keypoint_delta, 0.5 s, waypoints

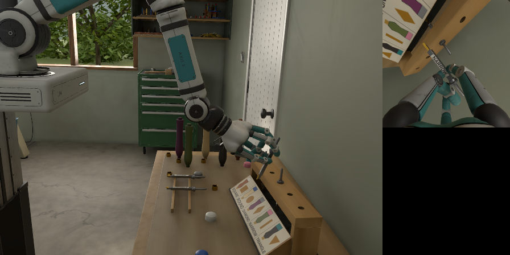R 233 342 910, 83 55 -5, 54 -83 -11, 54, tips 0 28 100, 11 -2 149, 23 31 146, -23 31 146, -10 -2 149. Base. Camera 1418, 1 27 96, 100 -3 0

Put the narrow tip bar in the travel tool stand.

R540532458552439472508418483i487501493m500501501r500501501l512501493
